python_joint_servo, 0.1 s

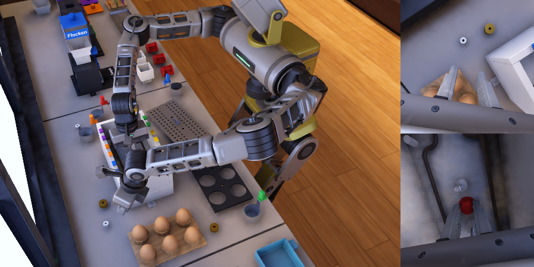R joints 93 19 -108 81 -79 65 -25, 493 -31 66, 1 17 -99, 100 -9 0, 20. L joints 107 28 -126 69 -58 54 -21, 597 166 122, 20 -24 -95, -77 -64 0, 32. Torso joints 362. Base. Camera 736 839 1070, -34 -61 -71, -87 49 0
right.servo_j([1.631, 0.326, -1.877, 1.413, -1.387, 1.141, -0.441])
right.gripper.move(0.020)
left.servo_j([1.872, 0.483, -2.196, 1.201, -1.008, 0.945, -0.373])
left.gripper.move(0.032)
torso.move(0.362)
base.move(0.000, 0.000, 0.000)

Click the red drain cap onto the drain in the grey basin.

right.servo_j([1.620, 0.321, -1.881, 1.404, -1.392, 1.134, -0.444])
right.gripper.move(0.000)
left.servo_j([1.869, 0.481, -2.195, 1.196, -1.007, 0.946, -0.376])
